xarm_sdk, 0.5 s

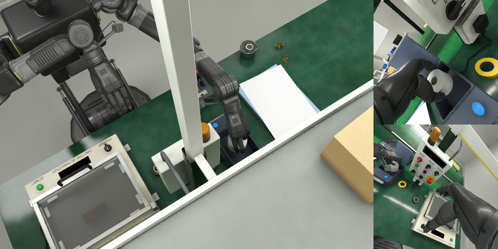R 431 69 401, 0 0 -100, 100 0 0, 96, tips 15 -12 123, 21 106 124, 4 106 125, -13 107 122, -28 104 102. L 674 363 112, 16 9 -98, -93 34 -12, 65, tips 15 -8 125, 24 -87 126, 6 -89 125, -11 -43 56, -22 -41 51. Camera 1069 19 1401, -39 16 -91, 52 85 -8
right.set_servo_cartesian([431.3, 68.9, 401.2, -179.9, 0.1, 90.0])
right.set_gripper_position(850)
right.move_thumb(14.9, -12.0, 123.1)
right.move_index(21.1, 105.6, 124.2)
right.move_middle(3.9, 106.3, 125.3)
right.move_ring(-12.6, 106.7, 121.6)
right.move_little(-28.2, 104.3, 102.2)
left.set_servo_cartesian([673.5, 363.4, 111.5, -172.9, 7.9, -108.8])
left.set_gripper_position(578)
left.move_thumb(14.7, -7.7, 124.6)
left.move_index(23.9, -87.3, 125.6)
left.move_middle(6.4, -88.7, 125.3)
left.move_ring(-10.5, -43.3, 55.7)
left.move_little(-22.1, -41.5, 51.0)

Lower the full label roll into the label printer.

right.set_servo_cartesian([431.5, 69.1, 401.1, -179.9, 0.0, 90.0])
left.set_servo_cartesian([672.8, 364.1, 51.8, -173.3, 8.1, -108.8])
left.set_gripper_position(457)
left.move_thumb(15.3, -10.2, 124.6)
left.move_index(23.9, -86.4, 125.6)
left.move_middle(6.3, -87.7, 125.3)
left.move_ring(-10.8, -43.6, 55.4)
left.move_little(-21.7, -41.4, 51.0)
